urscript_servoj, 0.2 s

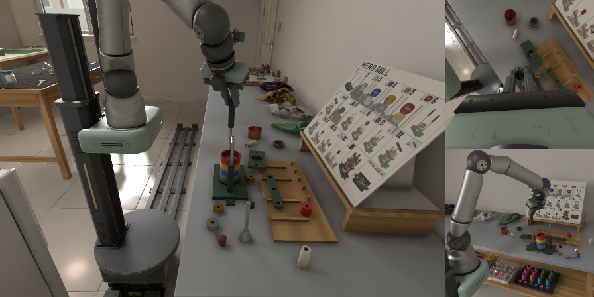R joints 67 18 28 105 24 66 69, 434 -227 1038, 25 44 -86, 87 -50 0, 16. Torso joints 484. Base. Camera 398 -891 1240, 2 88 -47, 100 -1 3
servoj([1.1654, 0.3137, 0.4839, 1.8412, 0.4109, 1.1524, 1.2030])
rq_move(217)
set_torso([0.484])
set_base([0.000, 0.000, 0.0000])

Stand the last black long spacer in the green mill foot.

servoj([1.1903, 0.3416, 0.5169, 1.8638, 0.3958, 1.1070, 1.1988])
rq_move(234)
